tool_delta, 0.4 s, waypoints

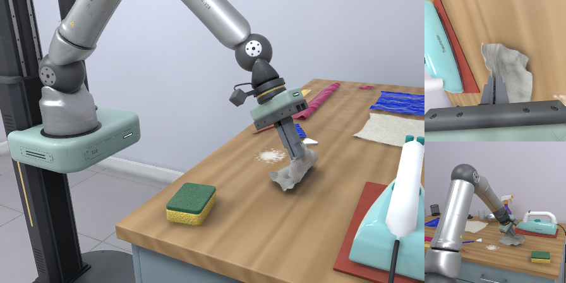R 163 312 731, 36 85 -39, -59 53 61, 2. Camera 379, -1 36 93, 100 2 0

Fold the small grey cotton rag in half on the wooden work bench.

R494531497523499500501
